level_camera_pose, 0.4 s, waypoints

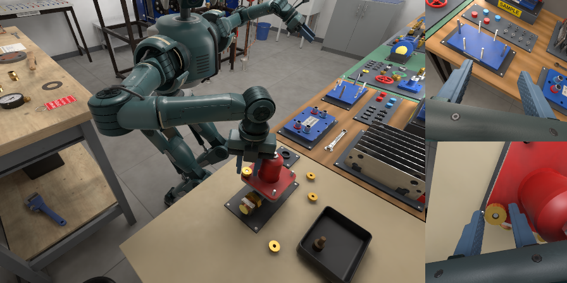R 99 454 389, 1 100 0, 98 -1 -17, 33. L 458 307 1065, 76 55 -35, -42 1 -91, 60. Base. Camera 1354, 1 67 74, 100 -1 0
R525614347501600500598499483033 L614577516576555465458501409060 B500500500

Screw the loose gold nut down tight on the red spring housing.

R525614347502600500588498548000
